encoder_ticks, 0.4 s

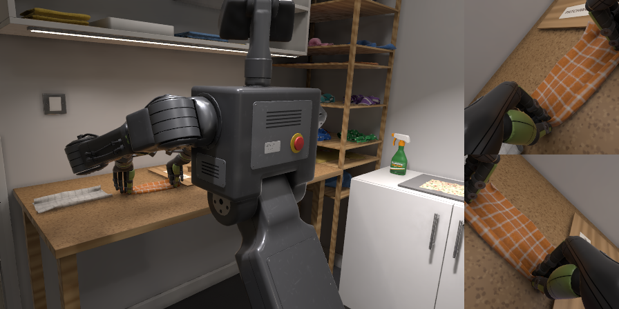R joints 42 16 -36 80 19 -73 27, 612 -125 17, 0 1 -100, 100 9 0, 0, tips 16 40 125, 21 52 126, 2 47 124, -12 47 122, -28 49 110. L joints 68 19 -79 64 53 -50 28, 642 60 19, 1 -1 -100, -92 39 -1, 0, tips 16 -40 125, 21 -52 126, 5 -49 125, -12 -47 122, -28 -49 110. Torso joints 463. Base. Camera -555 579 453, 73 -64 -22, -65 -76 3
2530,2228,1633,2957,2268,1214,2359,0,16,40,125,21,52,126,2,47,124,-12,47,122,-28,49,110,2824,2265,1150,2779,2650,1481,2372,0,16,-40,125,21,-52,126,5,-49,125,-12,-47,122,-28,-49,110,463,0,0,2048

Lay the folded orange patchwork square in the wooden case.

2573,2227,1645,2977,2285,1151,2348,0,20,78,105,19,29,115,5,39,120,-12,48,122,-28,49,110,2867,2272,1171,2806,2673,1419,2367,0,20,-77,105,19,-29,115,5,-40,119,-12,-47,122,-28,-49,110,463,0,0,2048
